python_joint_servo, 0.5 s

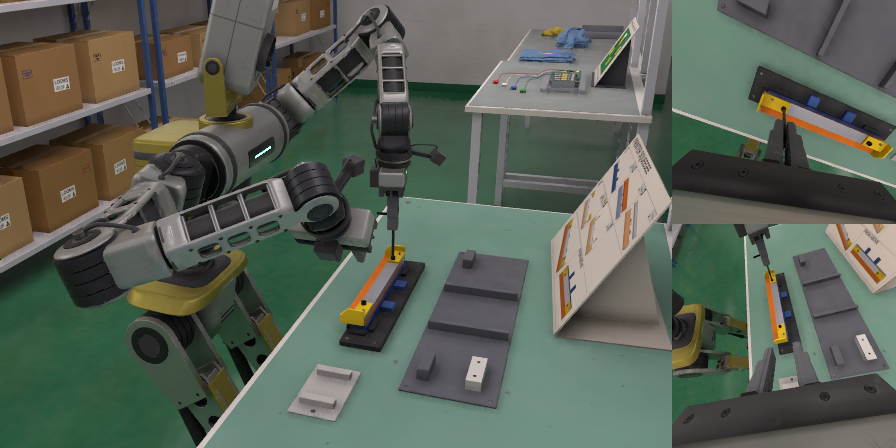R joints 71 82 -54 112 -48 82 -56, 361 -248 206, 1 71 -71, 100 -2 0, 26. L joints 135 22 -127 118 -57 60 82, 349 81 126, 0 0 -100, 16 -99 0, 5. Torso joints 373. Base. Camera 652 -1183 650, -29 88 -38, 95 31 -1
right.servo_j([1.244, 1.428, -0.946, 1.952, -0.841, 1.428, -0.973])
right.gripper.move(0.026)
left.servo_j([2.358, 0.392, -2.216, 2.061, -0.989, 1.054, 1.426])
left.gripper.move(0.005)
torso.move(0.373)
base.move(0.000, 0.000, 0.000)

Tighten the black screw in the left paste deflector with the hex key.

left.servo_j([2.297, 0.426, -2.161, 2.065, -1.053, 1.099, 1.029])
left.gripper.move(0.000)
